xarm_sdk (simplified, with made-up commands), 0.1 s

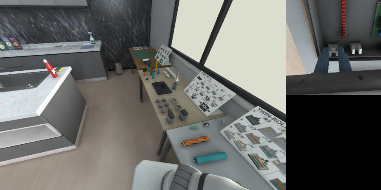R -159 -314 54, -13 4 -99, 35 -93 -8, 17. Base. Camera 6 161 735, 74 9 -66, 12 -99 0
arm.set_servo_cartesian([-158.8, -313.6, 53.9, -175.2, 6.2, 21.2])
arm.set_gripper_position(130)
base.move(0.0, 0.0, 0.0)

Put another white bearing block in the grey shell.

arm.set_servo_cartesian([-161.4, -313.5, 51.6, -178.1, 3.0, 20.8])
arm.set_gripper_position(69)
base.move(-0.1, 0.0, 0.0)
